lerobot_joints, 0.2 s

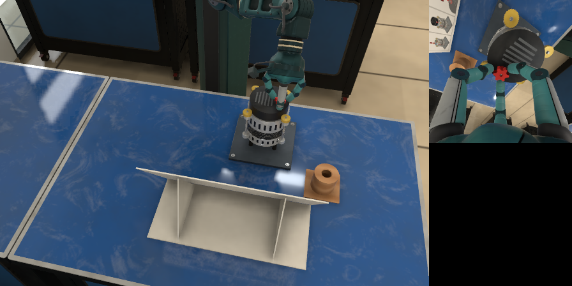R joints -98 43 68 -31 -86 -132, 55 557 214, 0 -1 -100, -70 -71 1, 31, tips 0 -24 153, 21 12 153, -21 12 153. Torso joints 774. Base. Camera 614 1116 981, -33 -53 -78, -84 54 -1
{"j1.pos": -98.4, "j2.pos": 42.9, "j3.pos": 68.5, "j4.pos": -30.9, "j5.pos": -85.8, "j6.pos": -131.8, "grip.pos": 21, "thumb_x.pos": 0.0, "thumb_y.pos": -23.6, "thumb_z.pos": 152.6, "index_x.pos": 21.1, "index_y.pos": 12.2, "index_z.pos": 152.6, "middle_x.pos": -20.8, "middle_y.pos": 12.0, "middle_z.pos": 152.6, "t1.pos": 774.0, "forward.pos": 0.0, "left.pos": 0.0, "turn_left.pos": 0.0}

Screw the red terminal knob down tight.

{"j1.pos": -95.2, "j2.pos": 38.8, "j3.pos": 76.5, "j4.pos": -14.0, "j5.pos": -78.1, "j6.pos": -160.3, "grip.pos": 8, "thumb_x.pos": 0.0, "thumb_y.pos": -18.4, "thumb_z.pos": 152.6, "index_x.pos": 16.5, "index_y.pos": 9.4, "index_z.pos": 152.6, "middle_x.pos": -15.8, "middle_y.pos": 9.0, "middle_z.pos": 152.6, "t1.pos": 774.0, "forward.pos": 0.0, "left.pos": 0.0, "turn_left.pos": 0.0}
